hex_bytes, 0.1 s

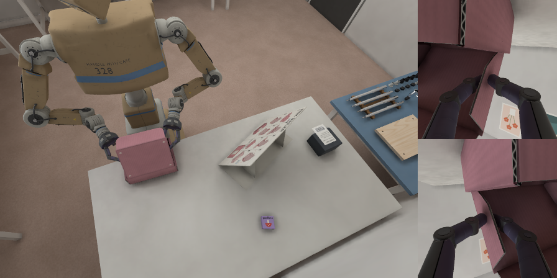R -390 904 386, 64 20 -74, 77 -14 62, 0, tips 0 -8 145, 0 9 147. L -174 905 455, -9 21 -97, 99 13 -6, 0, tips 0 8 145, 0 -7 147. Base. Camera 1023, 2 88 48, 100 -2 0

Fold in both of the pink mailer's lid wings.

800800800800800800EA58007C57FF80082F7F6800800800800800800FFF800800800800800800800800800
